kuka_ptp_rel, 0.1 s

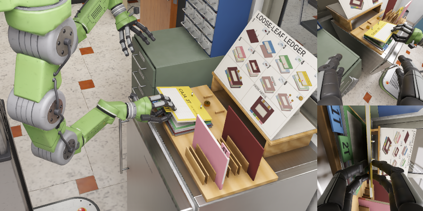R joints -47 -23 23 75 -73 -52 113, 503 -5 79, 98 1 -21, 21 -1 98, 5, tips 19 -10 145, 18 11 146, -18 11 146, -18 -10 146. L joints 39 2 27 83 110 -147 79, 487 301 173, 35 -64 -69, -81 -58 12, 126, tips 18 74 147, 18 -74 147, -18 -74 147, -18 74 147. Torso joints 831. Base. Camera 27 -980 1015, 31 70 -65, 93 -36 5

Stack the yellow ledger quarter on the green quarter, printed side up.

R: PTP_REL {A1 1.04, A2 -1.44, A3 3.26, A4 0.55, A5 8.26, A6 -0.25, A7 -7.77}
R: GRIP(7.8)
R: SET_thumb({thumb_x 0.0, thumb_y -1.3, thumb_z 0.1})
R: SET_index({index_x 0.0, index_y 1.1, index_z 0.1})
R: SET_middle({middle_x 0.0, middle_y 1.1, middle_z 0.1})
R: SET_ring({ring_x 0.0, ring_y -1.3, ring_z 0.2})
L: PTP_REL {A1 0.03, A2 -0.05, A3 0.05, A4 0.03, A5 0.07, A6 -0.07, A7 0.05}
